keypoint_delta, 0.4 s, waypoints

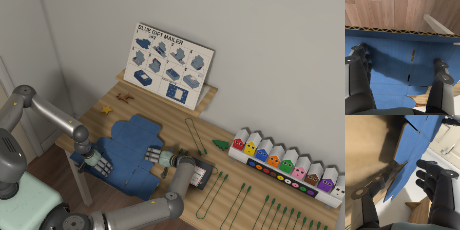R -58 1412 958, -72 46 52, -65 -72 -26, 55, tips 0 -37 145, 23 36 146, 0 36 146, -23 36 146. L -338 1444 914, 12 98 18, -86 1 51, 126, tips 0 76 145, 23 -75 146, 0 -74 146, -23 -74 147. Base. Camera 2243, 2 75 66, 100 -3 0

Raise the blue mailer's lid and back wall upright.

R459502523503502502496496499t500500500i500500500m500500500r500500500 L500504502497501496498502497t500498501i500502501m500500501r500501500 B500500500
